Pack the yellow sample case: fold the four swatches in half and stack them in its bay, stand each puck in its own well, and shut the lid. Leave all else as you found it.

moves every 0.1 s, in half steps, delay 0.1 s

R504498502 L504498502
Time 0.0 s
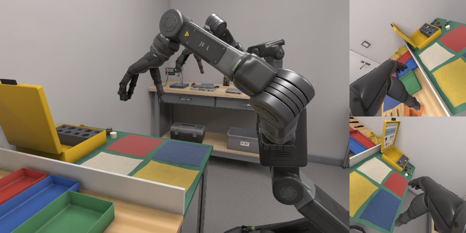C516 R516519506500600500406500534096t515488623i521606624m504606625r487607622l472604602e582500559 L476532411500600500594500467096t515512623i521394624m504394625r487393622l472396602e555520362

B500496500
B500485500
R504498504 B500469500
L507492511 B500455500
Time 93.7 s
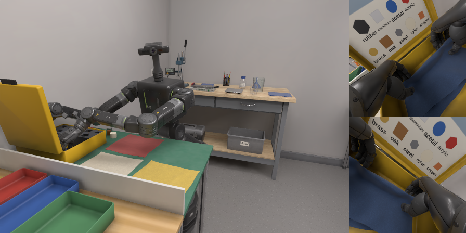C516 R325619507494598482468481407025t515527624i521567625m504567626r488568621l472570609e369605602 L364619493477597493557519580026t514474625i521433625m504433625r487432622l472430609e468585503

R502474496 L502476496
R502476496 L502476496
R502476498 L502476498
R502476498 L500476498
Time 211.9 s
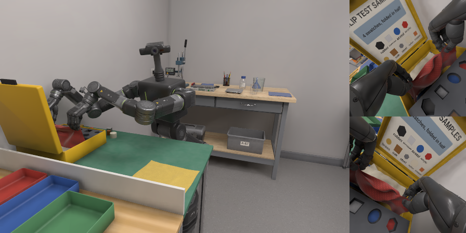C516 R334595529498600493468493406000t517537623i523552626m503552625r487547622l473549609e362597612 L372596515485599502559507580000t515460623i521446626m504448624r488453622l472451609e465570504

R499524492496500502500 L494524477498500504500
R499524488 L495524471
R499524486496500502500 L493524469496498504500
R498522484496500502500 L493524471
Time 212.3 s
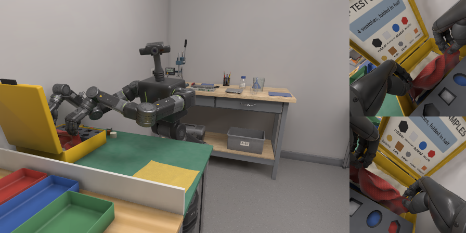C516 R333602526497599490468490406000t517537623i523552626m503552625r487547622l473549609e363600613 L369602509483598500558510581000t515460623i521446626m504448624r488453622l472451609e467573504

R496524481496500502500 L494524475496500504500
R496522479496500502500 L494522475
R494522477496500502500 L494522475496500504500
R494520475496502504500 L494520475
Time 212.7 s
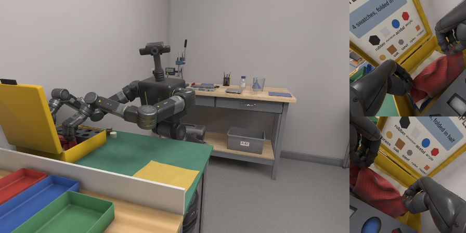C516 R331606522496599488468487406000t517537623i523552626m503552625r487547622l473549609e365602612 L368606504481598498558513580000t515459623i521446626m504448624r488453622l472451609e467576503

R494522477 L494520477498498504500
R496520478496500502500 L496520478498498502500
R494518479496500502500 L496520479496500502500
R494516479496500502500 L496518479496500502500
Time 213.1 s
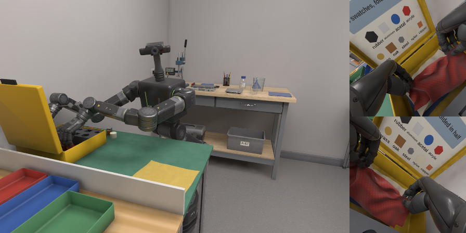C516 R330611517495599485468485407000t517537623i523553626m503552625r487547622l473549609e367603610 L366611499480598496557515580000t515459623i521446626m504448624r488453622l472451609e468578504

R496516479 L496516481498500504500
R496516479498500502500 L498514482498500504500
R496514481496500502500 L498514484
R498512484496500502500 L498514484498498502500
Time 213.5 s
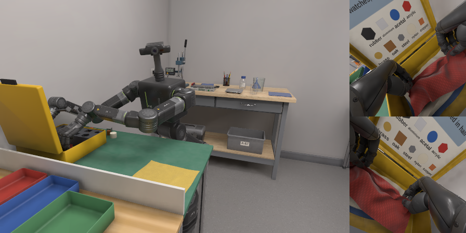C516 R328615513494598483468483407000t517537623i523553626m503552625r487547622l473549609e368604607 L365615495478597494557517580000t515459623i521446626m504448624r488453622l472451609e468580504

R497510486 L497512488
R499510488498500502500 L497510488498500502500e498498502
R499504492
hold
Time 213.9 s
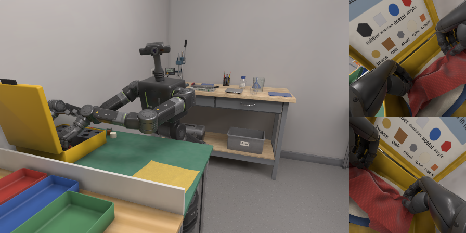C516 R327617510494598482468481407000t517537623i523553626m503552625r487547622l473549609e369604606 L364617493478597493557519580000t515459623i521446626m504448624r488453622l472451609e468580504

hold
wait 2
R500498496498500502500
R499498492494500501500t500515495i498490496m501495498r500502500l499501500
R499498488492500503500t499505498i498500498m501502499r500508500l498508501
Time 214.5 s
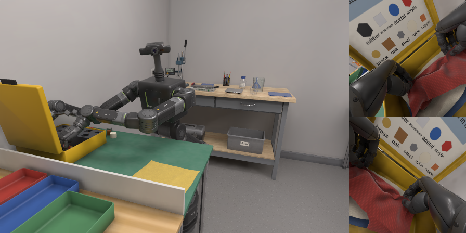C516 R327617510493598481468480407000t517537623i523553626m503552625r487547622l473549609e369604606 L364617493478597493557519580000t515459623i521446626m504448624r488453622l472451609e468580504

R501498490490500503500t498500500i498503499m501504499r500510500l500507500
R501494490487500505500t498493501i499511500m500510500r500512500l500514500
R499490490485500505500t498495502i500506500m500506500r500507500l500506499
R499484488485500505500t499491501i500509500m500508500r500509500l500507500
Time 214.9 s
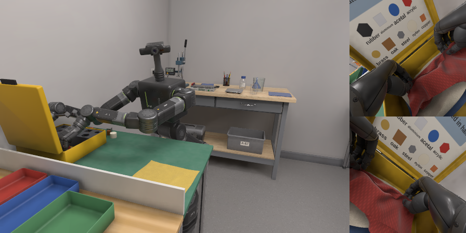C516 R326617507491596473469472409009t515535624i521559625m504559625r487558622l472560610e370606607 L364617493478597493557519580000t515459623i521446626m504448624r488453622l472451609e468580504

R499484490487500505500t500489500i500510500m500510500r500510500l500509500
R501486494t500489500i500511500m500511500r500510500l500510500
Ri500507500r500508500l501510500
hold
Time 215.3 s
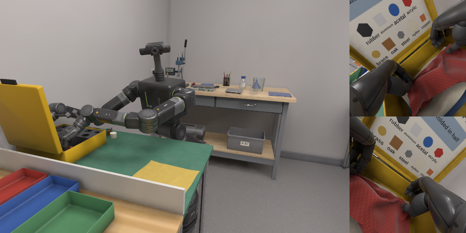C516 R325615505489594467470465411032t515523624i521571625m504571625r487569622l472570609e371607607 L364617493478597493557519580000t515459623i521446626m504448624r488453622l472451609e468580504

hold
hold
hold
hold
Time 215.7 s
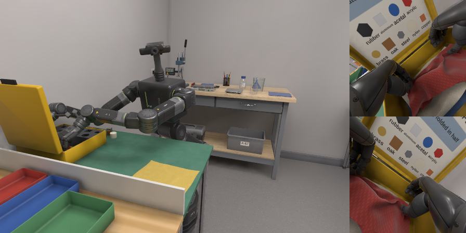C516 R325615505489594467470465411036t515521625i521572625m504573625r487573622l473574610e371607607 L364617493478597493557519580000t515459623i521446626m504448624r488453622l472451609e468580504

R498494498506500499500t500502500m500499500r500497500l500497500
R496492496513500495500t501507499i500498500r500495500l500495500
R495494493519500494500t500504500m500498500r500498500l500499500
R495502493521500494500t500505500i500496500m500496500r500495500l500496500
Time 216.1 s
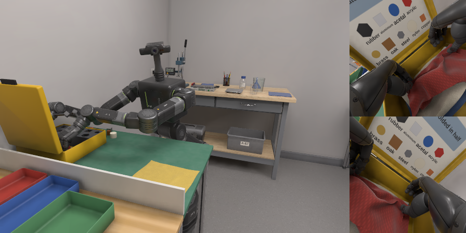C516 R325614505491596474469473409030t515526624i521571625m504571625r487569622l473571610e369603603 L364617493478597493557519580000t515459623i521446626m504448624r488453622l472451609e468580504

R496510496519500494500t500503500i500496500m500496500l500496500
R498520496517500494500t500503500i500496500m500497501
R500524496513500495500t500501500i501500500m500502501
R500526496510500497500t500506499i500497500m500502501
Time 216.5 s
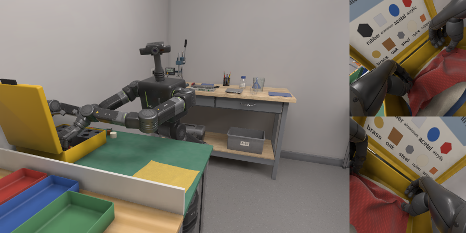C516 R324616505495598483468482407021t515529624i521567625m504562624r487565622l473567610e369598599 L364617493477597493557519580000t515459623i521446626m504448624r488453622l472451609e468580504

R502522496t501513497i500494499m500501500r500496500l500496500 L502500498
Rt501516495i499491498m499500500
Rt500496501i500500501m499504501r500501500l500501500
Ri500503501m499506502r500502500
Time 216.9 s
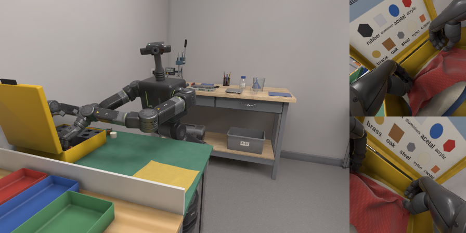C516 R324617505494599484468483407003t516541621i521560624m504559624r487562622l472564610e369598599 L364617493478597493557519580000t515459623i521446626m504448624r488453622l472451609e468580504

Rm500508502
Rm500508502
Rm500508502
R502510498504498498500m500508502
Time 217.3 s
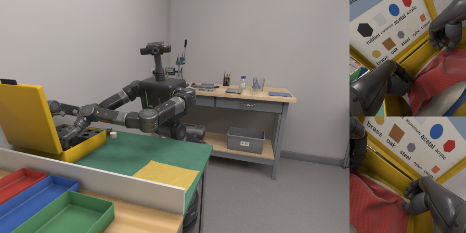C516 R324617505494598484468482407018t515530624i521564625m504561625r487564622l472567610e369598599 L364617493478597493557519580000t515459623i521446626m504448624r488453622l472451609e468580504

R504498502500498500500m500509502
R505490507496500500500
R507486509494500501500m500507501
R507484509494500501500
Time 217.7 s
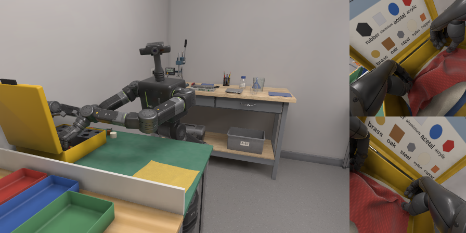C516 R324616505493598481468479407021t515530624i521564625m504567626r487564622l472567610e369601602 L364617492478597493557519580000t515459623i521446626m504448624r488453622l472451609e468580504

Rm500499500
Rm500495499
hold
Rm500496499
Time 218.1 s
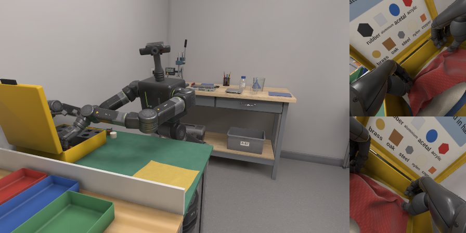C516 R324615506493597479468477408021t515530624i521564625m504567626r487564622l472567610e369601603 L364617493478597493557519580000t515459623i521446626m504448624r488453622l472451609e468580504

R504498500
R506504501498500502500
R508510501
R506514503498500502500
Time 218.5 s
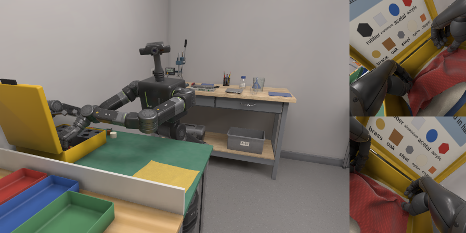C516 R325616506492597478468477408020t515530624i521564625m504564625r487564622l472567610e369603603 L364617493478597493557519580000t515459623i521446626m504448624r488453622l472451609e468580504

R504512502 L502498500
R504510500
R504506500
hold
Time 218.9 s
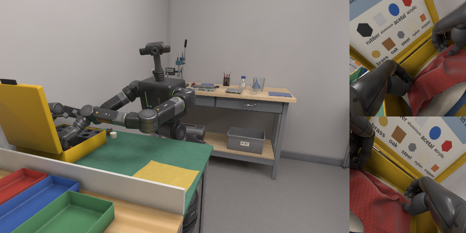C516 R325619506492597477468476408020t515530624i521564625m504564625r487564622l472567610e370604604 L364617493478597493557519580000t515459623i521446626m504448624r488453622l472451609e468580504

hold
hold
R502498500508500497500t500501500i500499500m500499500l500499500
R502500502517500494500t500503500i500497500m500497500r500497500l500496500
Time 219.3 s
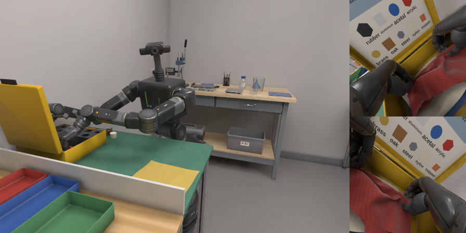C516 R325619506492597478468476408020t515530624i521564625m504564625r487564622l472567610e370604604 L364617493478597493557519580000t515459623i521446626m504448624r488453622l472451609e468580504

R504500502519500494500i500499500m500499500r500494500l500494500
R506502503517500496500t500508498i500496499m500498499r500494500l500494500
R506500503512500497500t500504500i500496500m500495500
Rt500504499i500497500m500498500r500497500l500497500
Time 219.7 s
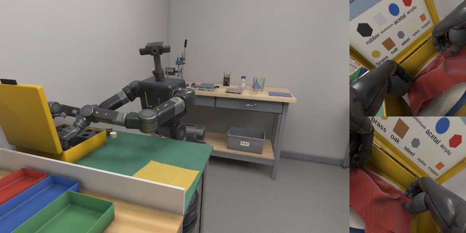C516 R325620507496599490468489406012t515535624i521561625m504562625r487559622l472561610e369599600 L364617493478597493557519580000t515459623i521446626m504448624r488453622l472451609e468580504

R502498502502500498500t501509497i500495498m500497499
Rt502518493i499490496m500495497r500497500l500497500
Rm500495498
Ri500494498r500498500
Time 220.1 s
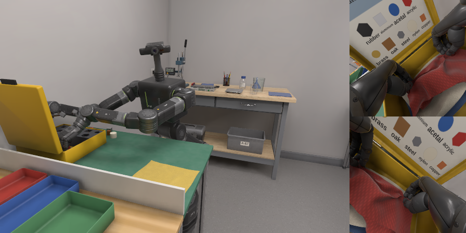C516 R325620507497600492468491406000t516544621i521556624m504557623r487556622l472558610e369598599 L364617493478597493557519580000t515459623i521446626m504448624r488453622l472451609e468580504

R502496500t501508497
Ri500494498l500499500
Rt501507497r500499500
Ri499493498m500498499
hold
Rm500497499l500499500
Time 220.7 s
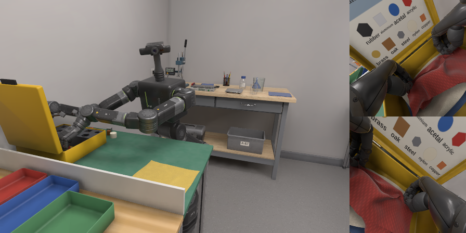C516 R325620507497600491468491406000t516547620i521555624m504556624r487553622l472555610e369598599 L364617493478597493557519580000t515459623i521446626m504448624r488453622l472451609e468580504

Rr500499500
R504496500t501508497
R504490502i500493497 L504492502
R505484507 L505486507502500498500
R505478509498500502500i500492497 L505480509
R505476509m501497499l501499500 L505480511502500498500
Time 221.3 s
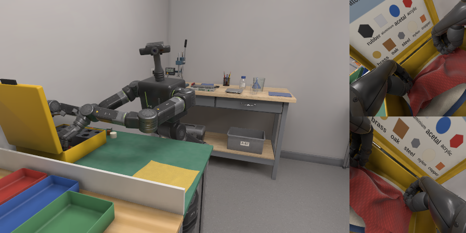C516 R326618508497600491468490406000t516547621i521555624m504556624r487553622l472555610e369598600 L364615494478597494557518580000t515459623i521446626m504448624r488453622l472451609e468579504

R505476509 L505480509502500498500
R505472509498500502500 L505478509502502498500
R507474509m500496499r500499500 L505478509502502498500
R507474509498500500500 L505478509502500498500
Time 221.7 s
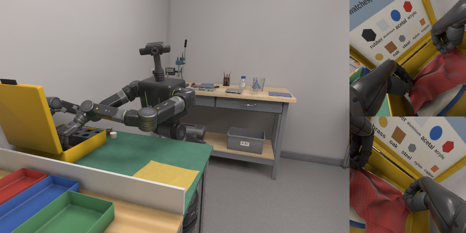C516 R326613510496599490468489406000t516547621i522555624m504556624r487553622l473554610e368598601 L365611496480598496558516580000t515459623i521446626m504448624r488453622l472451609e468577504

R505478509498500500500 L505480509502500498500
R503480506t501509496 L505484509502500498500
hold
hold
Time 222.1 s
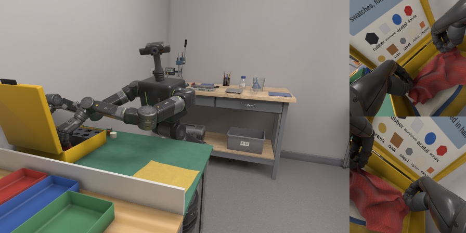C516 R327610511496599489468488406000t516547621i522555624m504555624r487552622l473554610e367597602 L365609497481598497558514580000t515459623i521446626m504448624r488453622l472451609e467576504

hold
hold
R504490502 L504490502
R504482504 L506482505502500500500
R504474504 L506476505
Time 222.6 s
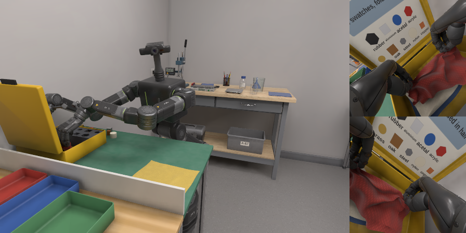C516 R327609511496599489468488406000t516547621i522555624m504555624r487552622l473554610e367597602 L366607497481598497558513581000t515459623i521446626m504448624r488453622l472451609e467575504

R506474505 L506474505502500498500
R505472507502500500500 L503472506
R503472506 L503470508
R503472506 L505472509502500500500
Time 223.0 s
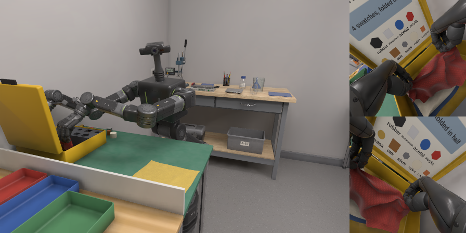C516 R327603512496599490468489406000t516547621i522555624m504555624r487552622l473554610e366595602 L366602499482598498558512581000t515459623i521446626m504448624r488453622l472451609e466573504

R506472505 L505474507502502498500
R506474505 L506476505
R504480504502500500500 L506480505
R502488504 L504488502502500500500
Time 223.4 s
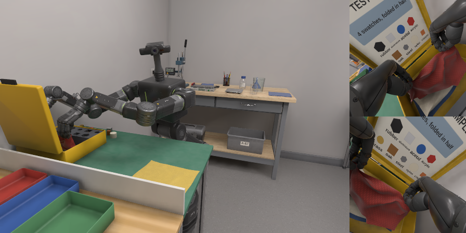C516 R328599513496599490468489406000t516547621i522555624m504555624r487552622l473554610e365593601 L367598500483598499559511580000t515459623i521446626m504448624r488453622l472451609e466570504

hold
R504496500 L502496500
hold
hold
hold
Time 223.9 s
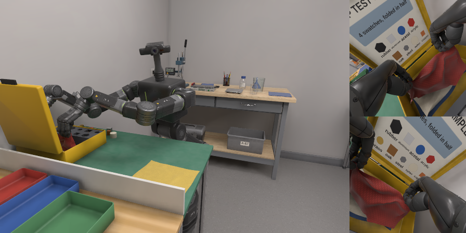C516 R328599513496599490468490406000t516547621i522555624m504555624r487552622l473554610e365592601 L366597500483599500559510580000t515460623i521446626m504448624r488453622l472451609e466570504

hold
R504490502 L504492502
R504482504 L506486505
R503476506500500498500 L507480507e498484500
R505474509502500498500 L507478507502500498500
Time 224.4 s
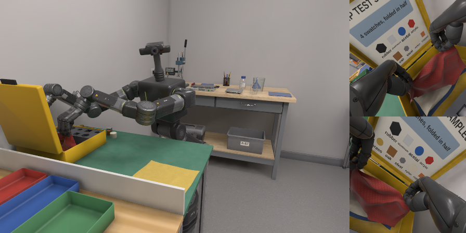C516 R328596514497599490468490406000t516547621i522555624m504555624r487552622l473554610e365591601 L367595501483599500559510580000t515460623i521446626m504448624r488453622l472451609e466569504

R505472511 L507476507
R505470511502500500500 L505476509
R503468510 L505474511
R505468509502500500500 L507472511502500500500
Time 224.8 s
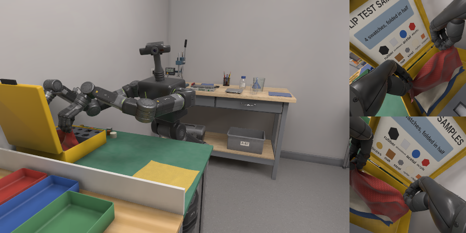C516 R328591516497600492468491406000t516547621i522555624m504555624r487552622l473554610e364588601 L367591502484599501559509580000t515460623i521446626m504448624r488453622l472451609e465566504

R505470509 L507474509502500498500
R505472509502500498500 L507476507
R505476509502500498500 L505480507
R503478506 L505482507
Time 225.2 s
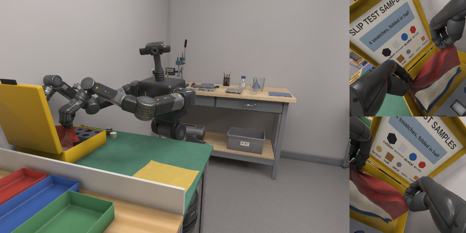C516 R329586518498600493468493406000t516547621i522555624m504555624r487552622l473554610e363585600 L368586504485599502559507581000t515460623i521446626m504448624r488453622l472451609e465564505

R504486504 L504488504502500500500
hold
hold
hold
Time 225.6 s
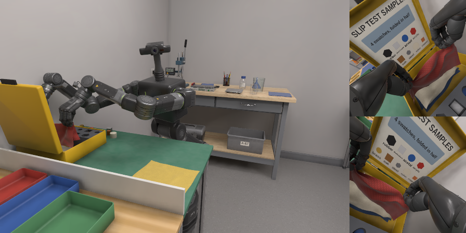C516 R329584518498600493468493406000t516547621i522555624m504555624r487552622l473554610e363584600 L368585505485599503559507581000t515460623i521446626m504448624r488453622l472451609e465563505

L504498500
R504496500
hold
hold
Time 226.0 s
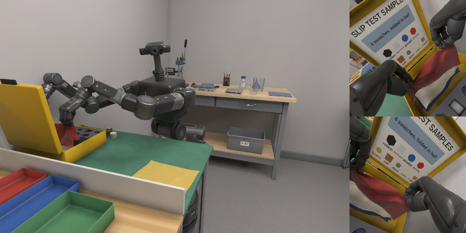C516 R329584518498600493468493406000t516547621i522555624m504555624r487552622l473554610e363584600 L369585505485599503559507581000t515460623i521446626m504448624r488453622l472451609e465563505

hold
L504498502
R505496507 L505496509
R509496515 L509496515
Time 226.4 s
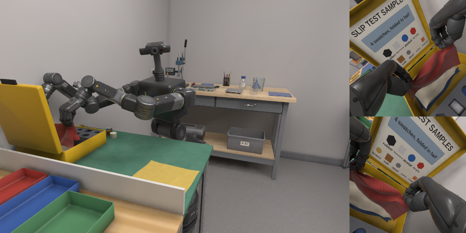C516 R329584519498600493468493406000t516547621i522555624m504555624r487552622l473554610e363584601 L369585505485599503559507581000t515460623i521446626m504448624r488453622l472451609e465563505

R510496523 L510496521
R511496525 L511496525
R511496527 L511496527
R513498529 L513496529
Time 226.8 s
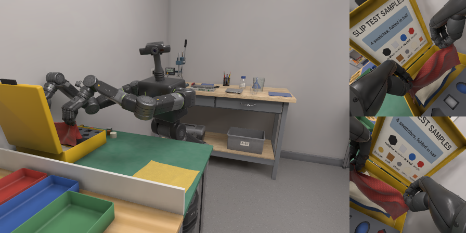C516 R330584523498600493467493406000t516547621i522555624m504555624r487552622l473554610e362587604 L370585510484599503559507581000t515460623i521446626m504448624r488453622l472451609e465564505

R515498534 L515496534
R514498538 L516498538
R514498540 L514498538e496496502
R515500534 L515500534
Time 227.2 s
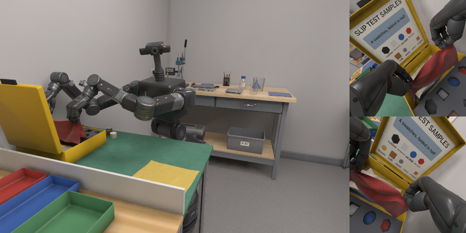C516 R333584532498600493467493406000t516547621i522555624m504555624r487552622l473554610e361591609 L373585518484599503559507581000t515460623i521446626m504448624r488453622l472451609e464564505

R510504517 L508504517
R504506498 L502510500
R498514482 L498514482498500500500
R493518473500500502500 L495518471
